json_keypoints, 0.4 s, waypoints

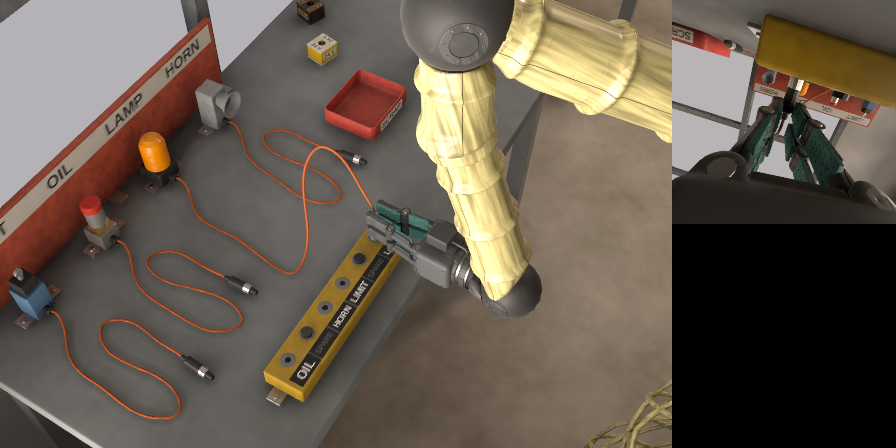R 614 -272 935, 85 -52 -7, 52 85 -1, 15. Camera 561 513 1953, 10 -60 -79, -99 -11 -4
{"arm": {"points": [511.6, -209.7, 943.5, 604.8, -286.7, 935.0, 622.8, -257.3, 934.8]}}

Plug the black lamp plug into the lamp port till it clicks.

{"arm": {"points": [511.8, -209.8, 944.2, 598.5, -297.6, 935.8, 629.5, -246.6, 935.5]}}
